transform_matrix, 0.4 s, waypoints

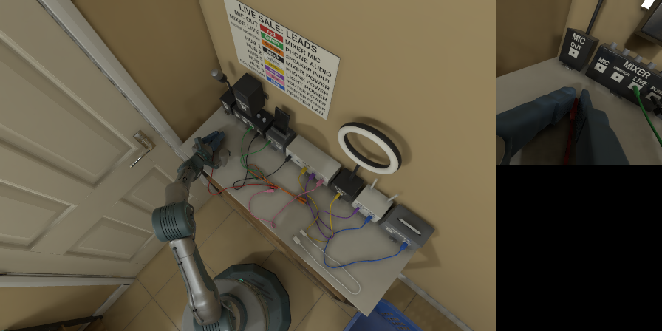R 707 373 869, 95 -3 -32, 0 -99 11, 8. Base. Camera 273 -177 2046, 27 28 -92, 45 -88 -14
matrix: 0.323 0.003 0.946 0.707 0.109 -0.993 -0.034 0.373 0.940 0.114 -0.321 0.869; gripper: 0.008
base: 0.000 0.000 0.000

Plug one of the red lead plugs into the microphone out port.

matrix: 0.304 -0.125 0.945 0.733 0.096 -0.982 -0.161 0.392 0.948 0.140 -0.286 0.902; gripper: 0.000
base: 0.000 0.001 0.000
